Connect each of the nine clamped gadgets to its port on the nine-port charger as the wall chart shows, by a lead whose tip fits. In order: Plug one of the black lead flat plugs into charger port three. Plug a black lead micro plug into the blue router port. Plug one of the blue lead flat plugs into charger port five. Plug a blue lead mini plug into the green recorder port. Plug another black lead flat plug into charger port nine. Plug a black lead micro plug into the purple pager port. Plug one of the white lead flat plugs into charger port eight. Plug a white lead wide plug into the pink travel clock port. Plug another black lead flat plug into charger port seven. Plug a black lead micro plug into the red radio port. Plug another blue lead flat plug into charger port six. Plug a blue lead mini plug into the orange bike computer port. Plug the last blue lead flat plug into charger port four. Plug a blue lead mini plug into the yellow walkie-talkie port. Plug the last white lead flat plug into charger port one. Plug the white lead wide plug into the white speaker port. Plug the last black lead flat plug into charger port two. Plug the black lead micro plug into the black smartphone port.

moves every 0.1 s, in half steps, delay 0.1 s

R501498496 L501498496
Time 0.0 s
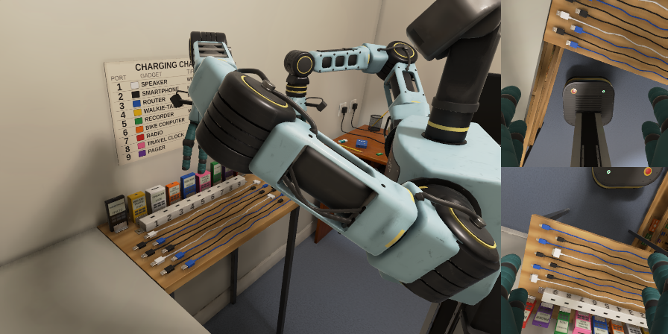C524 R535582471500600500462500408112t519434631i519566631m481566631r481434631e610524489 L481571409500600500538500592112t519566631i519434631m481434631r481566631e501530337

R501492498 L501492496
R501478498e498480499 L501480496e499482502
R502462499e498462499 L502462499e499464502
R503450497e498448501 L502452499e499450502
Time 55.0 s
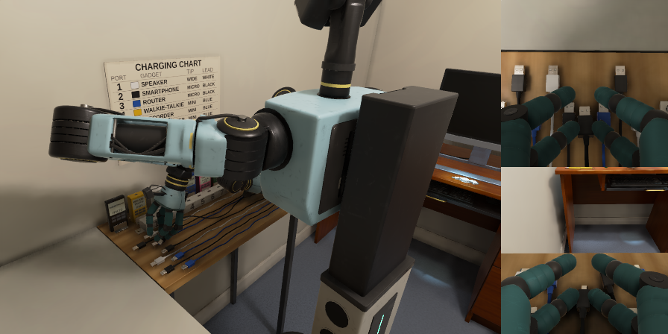C524 R523641510560540569575500434013t519485631i519514631m481511629r481487630e535561495 L445635421472590468425500566016t519517631i519484631m481488630r481515631e430551378

hold
Rt500495500i500505500m500505499r500495499
Rm500507498r500492499
Rr500493498
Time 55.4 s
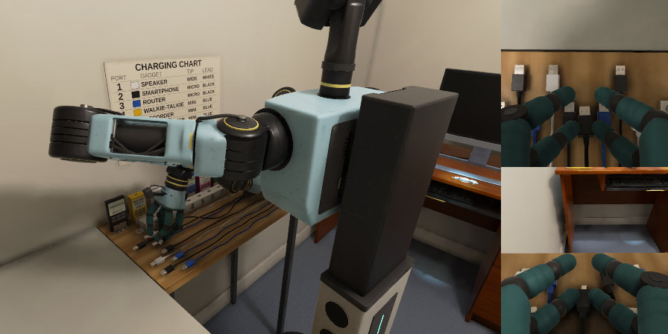C524 R523641510560540569575500434014t519484631i519515631m481511629r481487630e535561495 L445635421472591468425500566016t519517631i519484631m481488630r481515631e430551378

Rm500508499r500491499
Rm500506502r500497501
Ri500501500m500503503r500500502
Rm500500503
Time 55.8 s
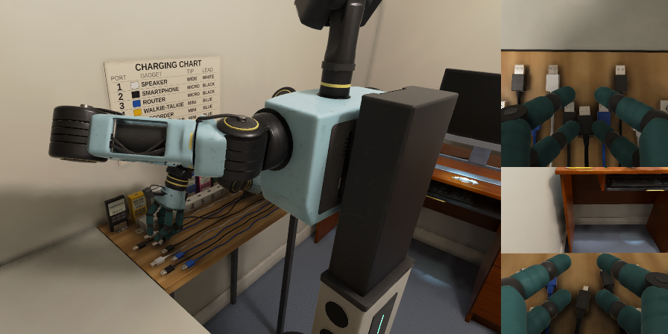C524 R523641510560540569575500434023t519480631i519519631m481519627r481478629e535561495 L445635421472591468425500566016t519517631i519484631m481488630r481515631e430551378

Rm500499502
Rr500501501
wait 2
R502488499
R502476499500502500500
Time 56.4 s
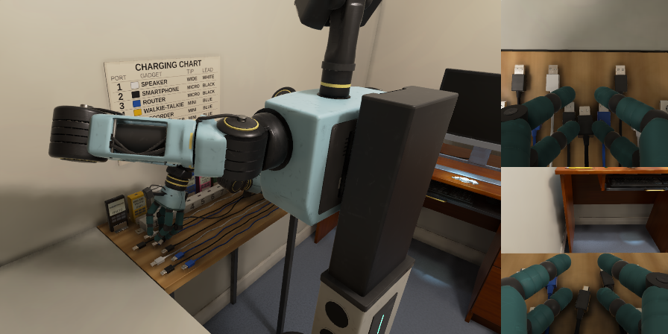C524 R523641510560540569575500434023t519480631i519520631m481520631r481480631e535561495 L445635421472591468425500566016t519517631i519484631m481488630r481515631e430551378

R495472494500512500500
R490474491500524500500
R485478487500532500500
R485478487500532500500
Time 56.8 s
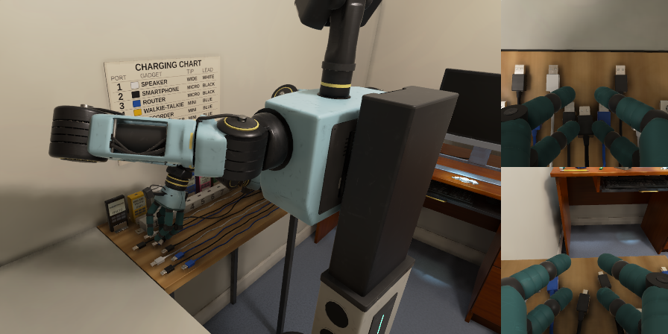C524 R522637509564540565571500430024t519480631i519520631m481520631r481480631e535560496 L445635421472591468425500566016t519517631i519484631m481488630r481515631e430551378

R490486491500522500500
R497492495
hold
hold
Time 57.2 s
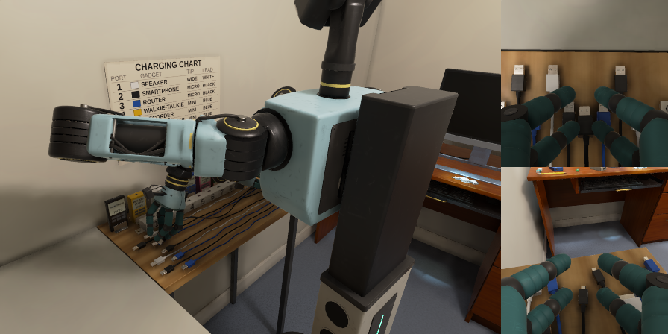C524 R520635507573540555560500420024t519480631i519520631m481520631r481480631e534561495 L445635421472591468425500566016t519517631i519484631m481488630r481515631e430551378

hold
R501520502t500504500i500495500m500496500r500505500
R501538502501500502500
R501544502t500504500
R502536501i500497499m500497500r500503499
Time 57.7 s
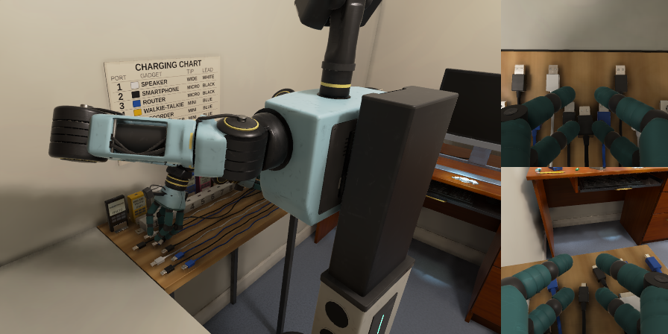C524 R520639508573540555560500420017t519483631i519516631m481517631r481484631e534565493 L445635421472591468425500566016t519517631i519484631m481488630r481515631e430551378

R502522499t500508497i500488495m500488496r500512495
Rt500502499i500496499m500497499r500504499
Rt500506498i500490497m500490497r500510497
R501504502t500497502i500506502m500501501r500495502
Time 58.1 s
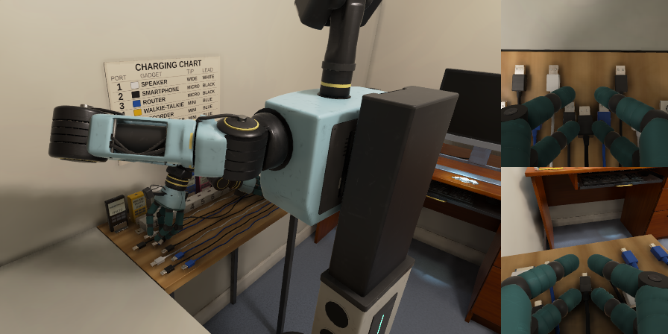C524 R520642507573540555560501420004t519489629i519509629m481514630r481491629e534567492 L446635421472591468425500566016t519517631i519484631m481488630r481515631e430551378

Rt500497502
Rm500502502r500493503
hold
R505498504i500501501r500498501
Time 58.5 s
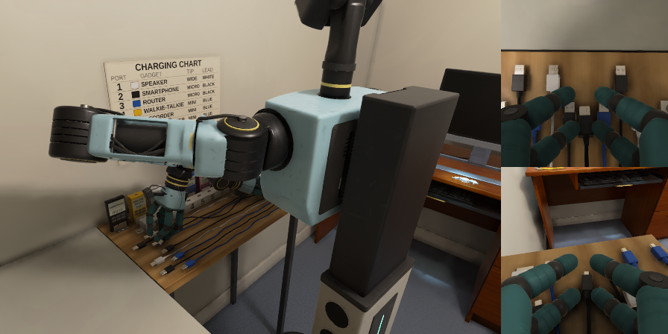C524 R520642507573540555560500420011t519486631i519513630m481514631r481487630e534567492 L445635421472591468425500566016t519517631i519484631m481488630r481515631e430551378

R509496505m500501501
R509500505
R506504502
R504506499500502500500
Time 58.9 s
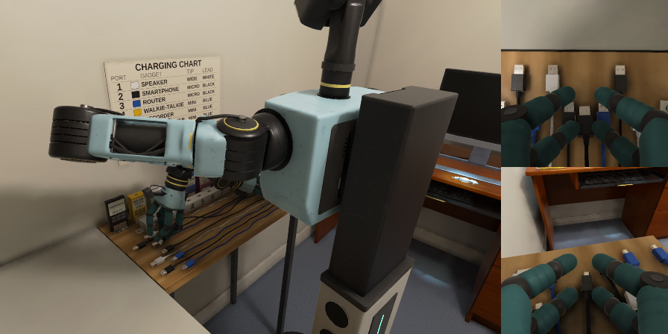C524 R520641508573541555560501420013t519486631i519515631m481515632r481486631e534567493 L445635421472590468425500566016t519517631i519484631m481488630r481515631e430551378

hold
Rm500501500
hold
hold
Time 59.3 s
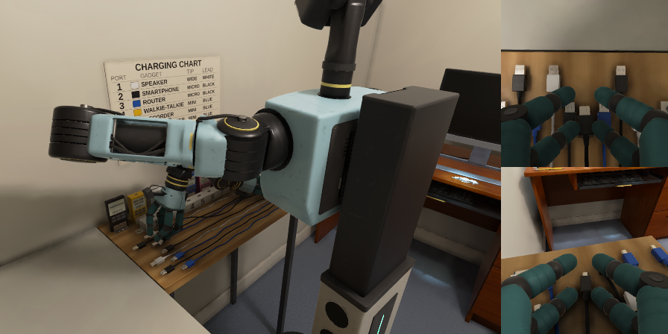C524 R521642508574540554559500420013t519486631i519515631m481514631r481485631e534567493 L445635421472591468425500566016t519517631i519484631m481488630r481515631e430551378

R504500501
R505496504
R507500504
R506504502
R504506499
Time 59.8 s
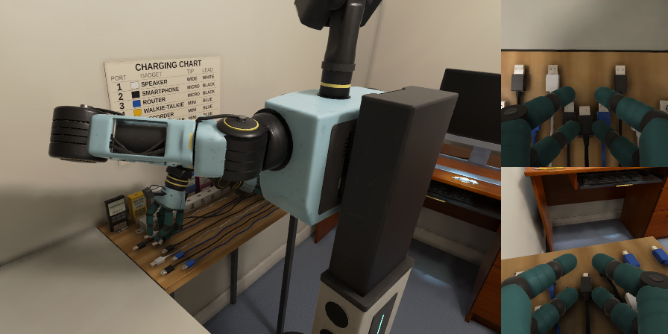C524 R521641509573541554559500420013t519486631i519515631m481515631r481485631e535567494 L445635421472591468425500566016t519517631i519484631m481488630r481515631e430551378

hold
hold
hold
Rm500484493r500516493
hold
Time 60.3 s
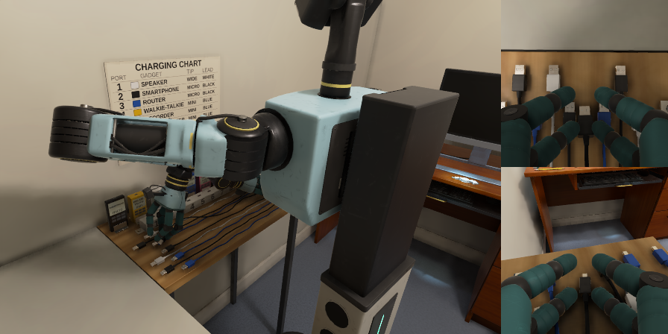C524 R521642509573540555559501420013t519486631i519515631m481515631r481485631e535567494 L445635421472591468425500566016t519517631i519484631m481488630r481515631e430551378

Rr500514494
Rm500490496r500507497
hold
Rm500491496
Rr500506497
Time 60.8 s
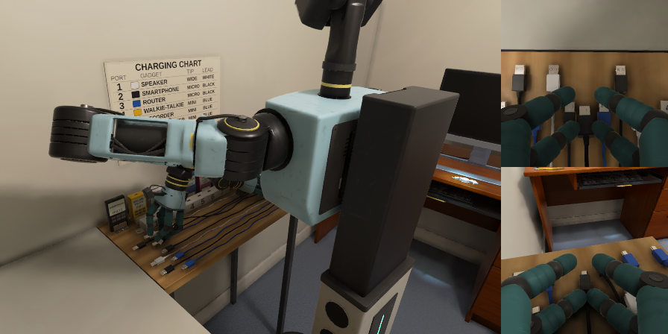C524 R521642508574540554559500420013t519486631i519515631m481509629r481494628e535567494 L445635421472591468425500566016t519517631i519484631m481488630r481515631e430551378

hold
Rm500492497
hold
Rr500505498
hold
Rm499493497
R502502501m499493497
R502496501m499493497r499505498
R502488501m499493497r499505498e499484502
R502478501m499493497r499505498
R502474499m499493497r499506497
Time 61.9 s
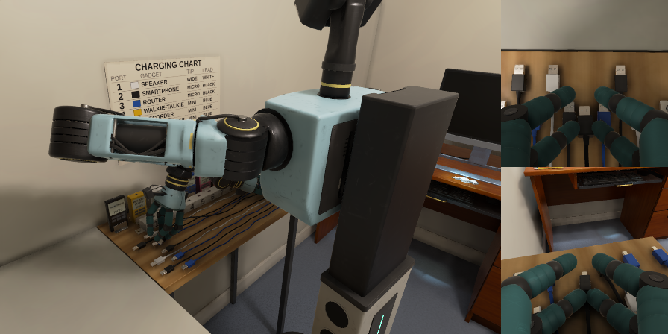C524 R521641509573541554559500420013t519486631i519515631m481509629r481494628e535566494 L445635421472591468425500566016t519517631i519484631m481488630r481515631e430551378

R504480499m500490495r500508496
hold
hold
hold
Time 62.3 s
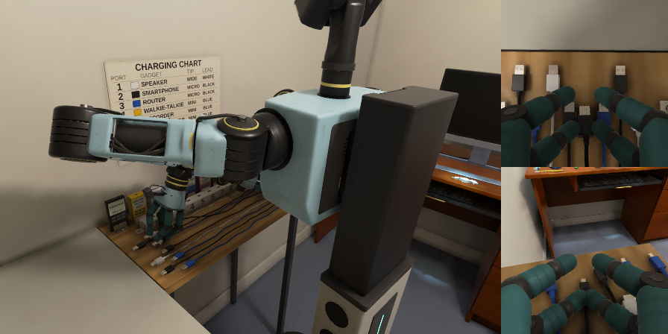C524 R521638509573541554559501420013t519486631i519514631m481506628r481496627e535563495 L445635421472591468425500566016t519517631i519484631m481488630r481515631e430551378

Rm500509503r500491504
Rr500489503
Rr500490503
hold
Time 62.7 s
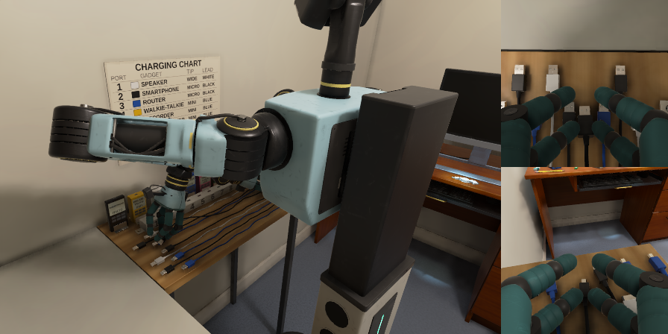C524 R521638509573541554559500420013t519486631i519514631m481513630r481489630e535563495 L445635421472591468425500566016t519517631i519484631m481488630r481515631e430551378

hold
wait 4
R506492502m500499500
R509488505
R509488505
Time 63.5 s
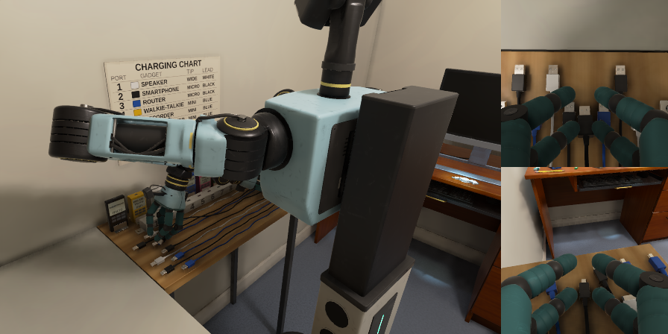C524 R521638509573541554559500420013t519486631i519514631m481515631r481485631e535563495 L445635421472591468425500566016t519517631i519484631m481488630r481515631e430551378

hold
hold
hold
R502514499500494500500
